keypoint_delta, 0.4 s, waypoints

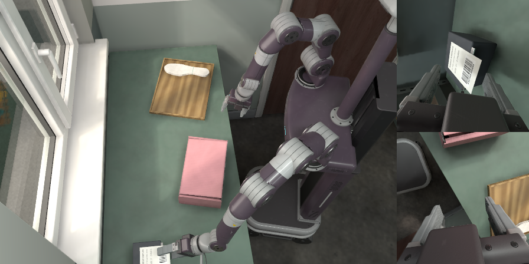R 159 1377 956, -23 97 4, -96 -23 15, 80. L -111 1441 346, -84 54 -7, 54 84 6, 80. Base. Camera 1541, 0 85 52, 100 0 0

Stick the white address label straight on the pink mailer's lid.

R501500500500499501500499501 L495504499500499500500499500 B500500500
